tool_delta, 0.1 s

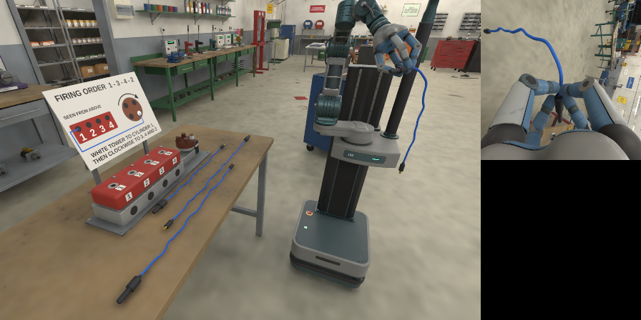R 524 116 807, 30 62 -73, -50 -55 -67, 11, tips 0 -15 153, 8 0 153, 0 14 153, -25 0 157. Base. Camera 617, 0 49 87, 100 0 0

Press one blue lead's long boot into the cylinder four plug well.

R500500499500500500489t500520489i475500479m500470479r540500472 B511500491
